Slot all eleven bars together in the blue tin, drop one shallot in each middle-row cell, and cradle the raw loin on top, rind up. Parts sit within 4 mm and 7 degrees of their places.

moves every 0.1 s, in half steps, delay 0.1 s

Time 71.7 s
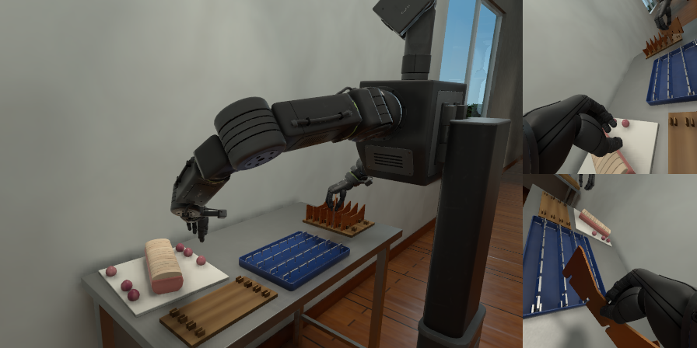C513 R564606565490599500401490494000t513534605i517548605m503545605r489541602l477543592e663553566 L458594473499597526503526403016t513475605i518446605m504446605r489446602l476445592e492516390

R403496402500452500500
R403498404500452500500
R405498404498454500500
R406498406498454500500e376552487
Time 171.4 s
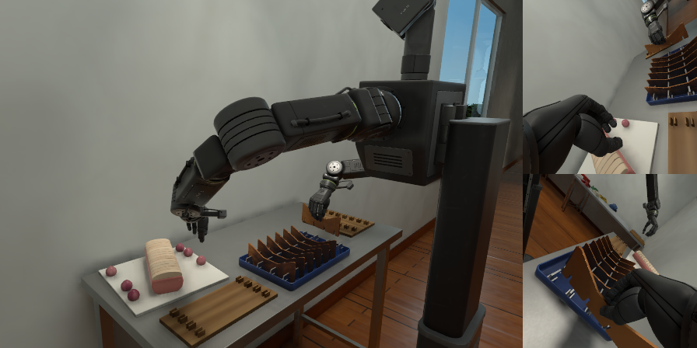C513 R555617567494600495440492420000t513533604i518547605m504545605r490541602l477543591e639559573 L458594473499597526503526403016t513475605i518446605m504446605r489446602l476445592e493516390

R493514442500480500500
R497510464500490498500
R500506482
hold
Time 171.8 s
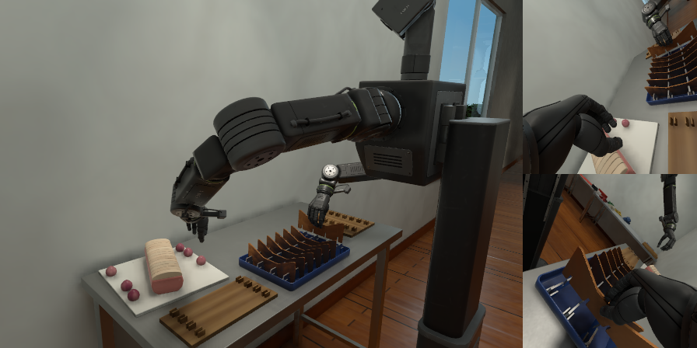C513 R554619558496600494450493414000t513533604i518547605m504545605r490541602l477543591e636561572 L458594473499597526503526403016t513475605i518446605m504446605r489446602l476445592e493516390

hold
hold
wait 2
Rm500499500r500497498
hold
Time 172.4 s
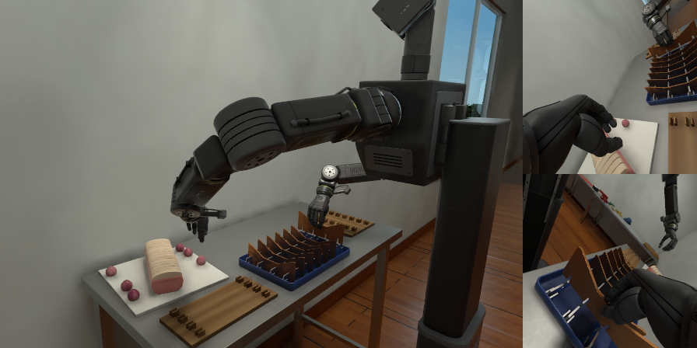C513 R554619557496600494450493414000t513533604i518547605m504545605r490541602l477543591e636562572 L458594473499597526503526403016t513475605i518446605m504446605r489446602l476445592e493516390

hold
R502502500
R502506500502498498500
R502510498
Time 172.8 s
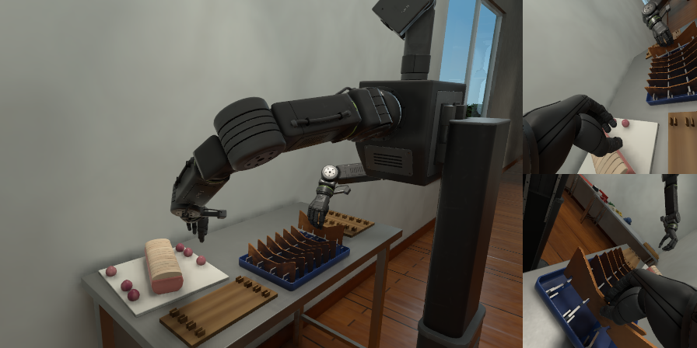C513 R554620557496600494450493413000t513533604i518547605m504545605r489540601l477543591e636562572 L458594473499597526503526403016t513475605i518446605m504446605r489446602l476445592e493516390

R502514498
R502520498502500498500
R504526500e492504499
R504520500
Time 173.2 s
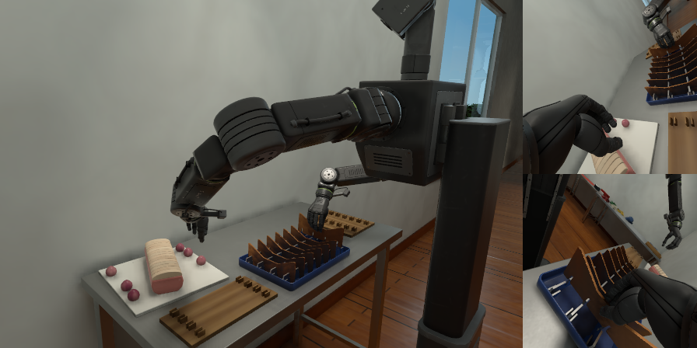C513 R554623557498600495451495413000t513533604i518547605m504545605r489540601l477543591e634563571 L458594473499597526503526403016t513475605i518446605m504446605r489446602l476445592e493516390

hold
hold
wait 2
R502512500500498500500
R500526500500498498500
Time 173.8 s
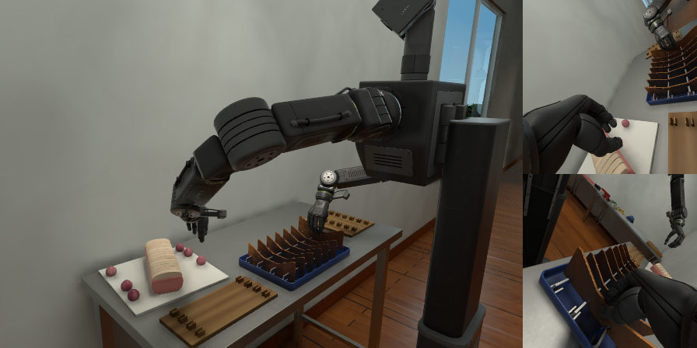C513 R554625557498600495451495413000t513533604i518547605m504545605r489540601l477543591e634563571 L458594473499597526503526403016t513475605i518446605m504446605r489446602l476445592e493516390

R500536500500496496500
R500536500500496496500
R502524500
R502512498500498498500t499507498r501499500
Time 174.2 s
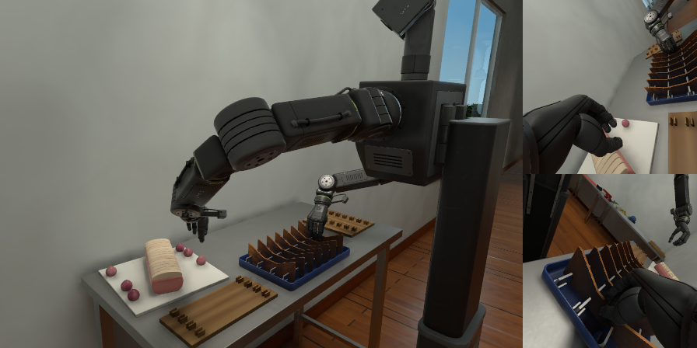C513 R554631558500600495452496412000t513533604i518547605m504545605r489540601l477543591e631565569 L458594473499597526503526403016t513475605i518446605m504446605r489446602l476445592e493516390

Rt500502499i500498499r500499500
Rt500499500i500501500m500501500r500501500
Rt500499500i500502500m500502500r499502500l500502500
Rt500498500i500503500m500503500r500503500l500503500
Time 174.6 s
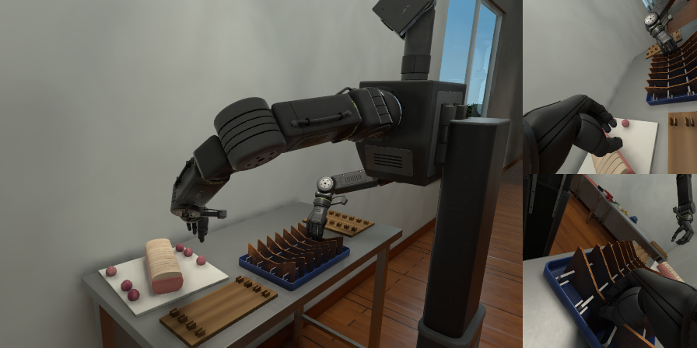C513 R553631557501600495453496412002t513532605i518548605m504545605r489541601l477543591e630565569 L458594473499597526503526403016t513475605i518446605m504446605r489446602l476445592e493516390

Rt500498500i500503500m500503500r500503500l500504500
Rt500494500i500506500m500507500r500508500l499507500
Ri500504500r500510500l500508500
Ri500502500l500507500
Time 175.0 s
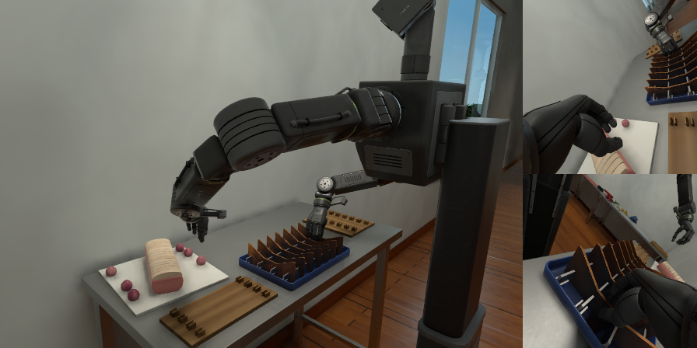C513 R553632557501600495453496412011t513528605i518553605m504550605r489546601l477549591e630565569 L458594473499597526503526403016t513475605i518446605m504446605r489446602l476445592e493516390

Rr500506501l500505500
hold
hold
R504476502500506502500
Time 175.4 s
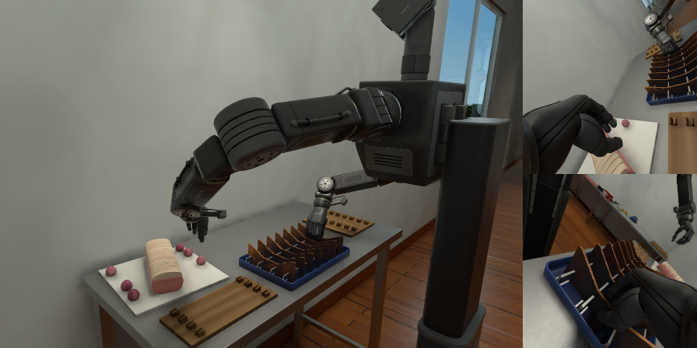C513 R553632557501600495453496412015t513526605i518554605m504553605r489554602l476555591e630565569 L458594473499597526503526403016t513475605i518446605m504446605r489446602l476445592e493516390

R506450505500514502500
R513424515499526506500
R520410526497536508500
R530408542495542510500
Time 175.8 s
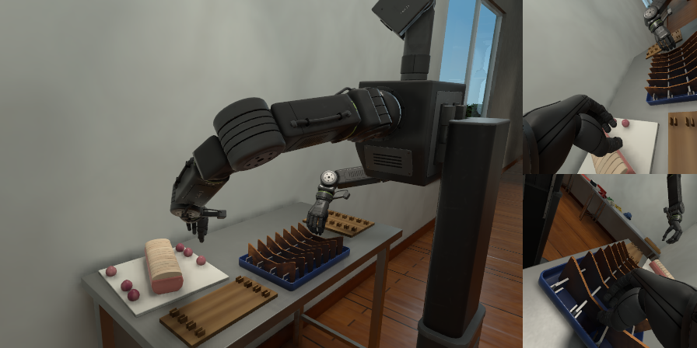C513 R555621559498600495442494418015t513526605i518554605m504553605r489554602l476555591e638561572 L458594473499597526503526403016t513475605i518446605m504446605r489446602l476445592e493516390

R539412555495544508500
R546424566495546508500
R549436576495546510500
R553448582495546510500
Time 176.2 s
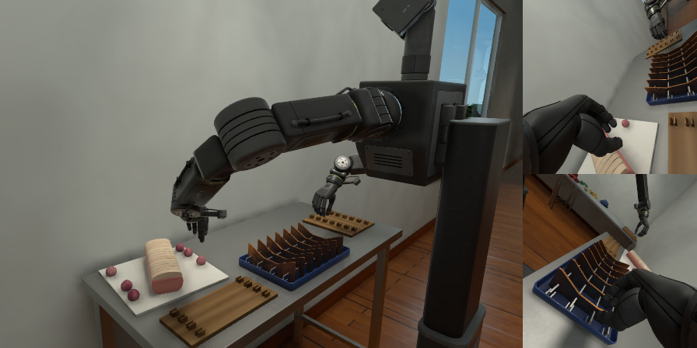C513 R561607570491599493423489437015t513526605i518554605m504553605r489554602l476555591e652551574 L458594473499597526503526403016t513475605i518446605m504446605r489446602l476445592e493516390

R558456585495546510500
R560462589497546510500
R560466589497546510500e558428499
R560470589497546508500e550428500
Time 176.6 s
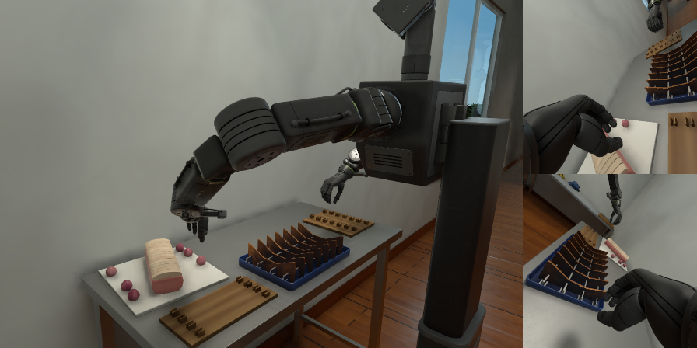C513 R571600585483598494410482460015t513526605i518554605m504553605r489554602l476555591e664540574 L458594473499597526502526403016t513475605i518446605m504446605r489446602l476445592e492516390

R560472589497546508500
R560474589497546508500
R558476585497544508500
R548484572497534508500
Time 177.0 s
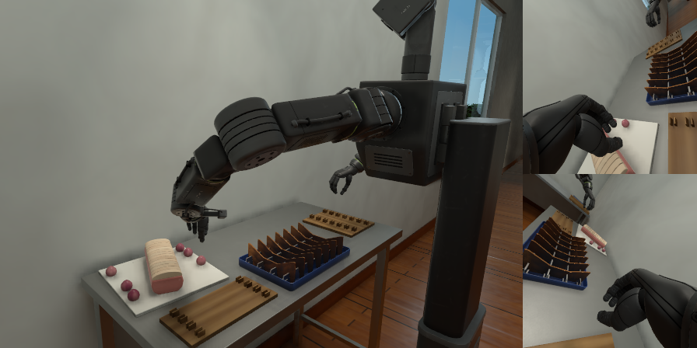C513 R580596600477597497404477486015t513526605i518554605m504553605r489554602l476555591e671528574 L458594473499597526502526403016t513475605i518446605m504446605r489446602l476445592e492516390

R537492553499524506500
R523498530500514504500
R511498513
hold
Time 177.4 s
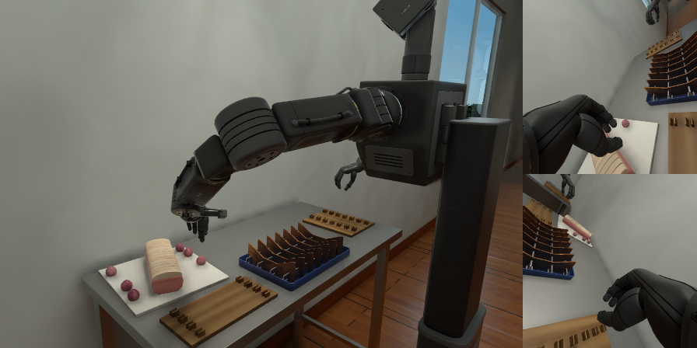C513 R585595607474596499404474497015t513526605i518554605m504553605r489554602l476555591e673525573 L458594473499597526503526403016t513475605i518446605m504446605r489446602l476445592e492516390

hold
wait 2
R502500498
B502496497
B506486488
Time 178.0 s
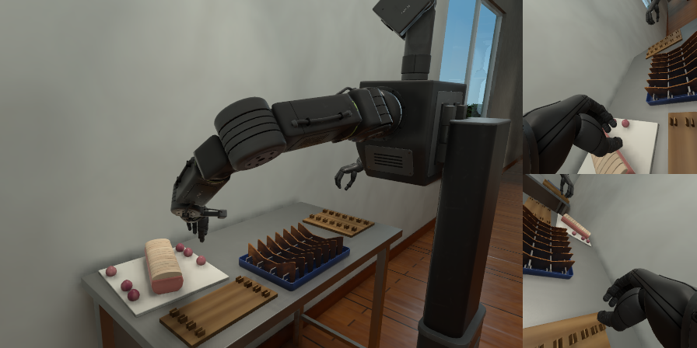C513 R585595608474597499404474497015t513526605i518554605m504553605r489554602l476555591e673525574 L458594473499597526502526403016t513475605i518446605m504446605r489446602l476445592e492516391

B513471476
R507504509498500500500 B518458466
B521451461
R507506511 B521450460
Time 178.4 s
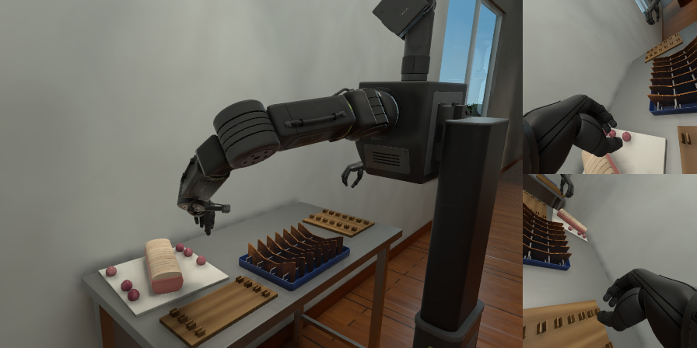C513 R600594621474597502404474505015t513526605i518554605m504553605r489554602l476555591e688526582 L464594496501597526495526404016t513475605i518446605m504446605r489446602l476445592e492516416

B519456464
B514467473
B508482485
hold
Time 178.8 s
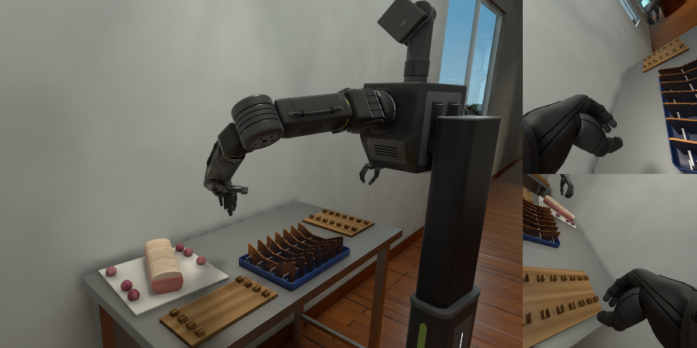C513 R623596639474596503405474514015t513526605i518554605m504553605r489554602l476555591e703525590 L475594528503597525486525404016t513475605i518446605m504446605r489446602l476445592e495516439

hold
hold
hold
L507498507500500500500
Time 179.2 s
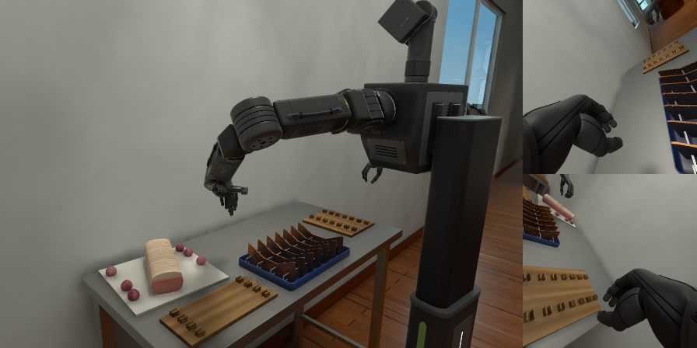C513 R621594637475597504404474514015t513526605i518554605m504553605r489554602l476555591e703525589 L474594526504597526486526404016t513475605i518446605m504446605r489446602l476445592e494516439

hold
hold
hold
hold
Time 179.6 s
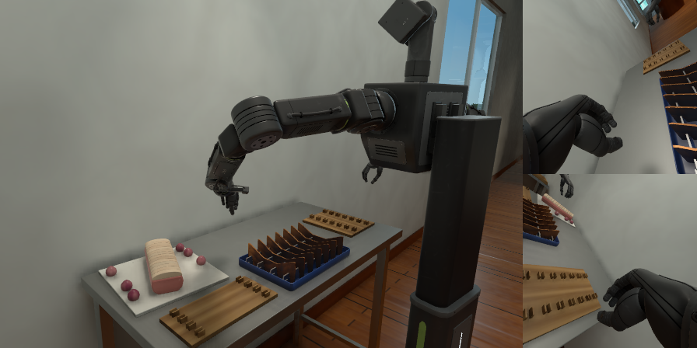C513 R622595639474597503404474514015t513526605i518554605m504553605r489554602l476555591e703525589 L475594528504597526486526404016t513475605i518446605m504446605r489446602l476445592e494516440

hold
hold
hold
hold
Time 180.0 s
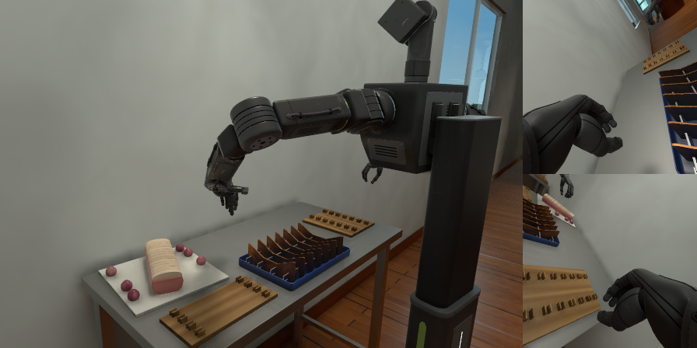C513 R622595638474597503404474514015t513526605i518554605m504553605r489554602l476555591e703525589 L475594527504597526486526404016t513475605i518446605m504446605r489446602l476445592e494516440

Lt499505501i499494502m500504498r500501499
Lt499516502i498482503m500513487r501511492l502504499
Lt499528500i496471500m501518470r502519478l505517488
Lt500530498i496471497m501512464r502519462l507524471
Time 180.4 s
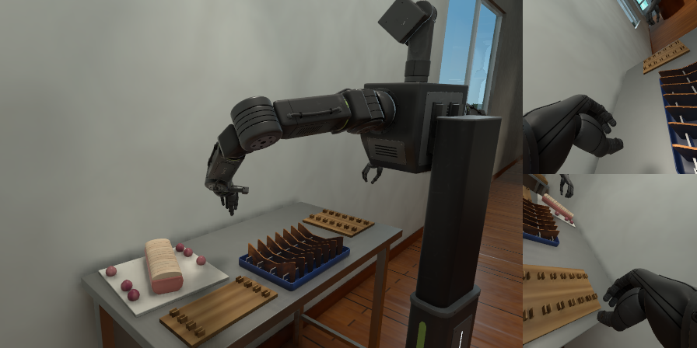C513 R622595638474597503404474514015t513526605i518554605m504553605r489554602l476555591e703525589 L475594527504597526486526404026t512484606i517435608m504455598r490452598l477447591e494516439

Lt501522497m501504474r502510463l504517463
Lm500500488l501507472
Lm500501495r500499490l500500487
Lm500500496
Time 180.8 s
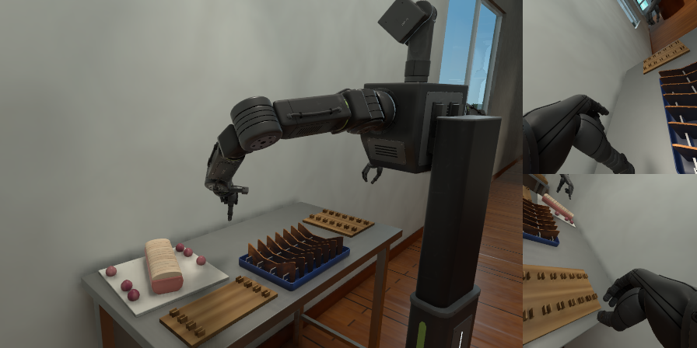C513 R622595638474597503404474514015t513526605i518554605m504553605r489554602l476555591e703525589 L475594527504597526486526404058t513509604i513413605m505464566r492467558l482468554e494516440

Ll500500498
Lr500500499l500500498
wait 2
Le502504500
Ll500499499
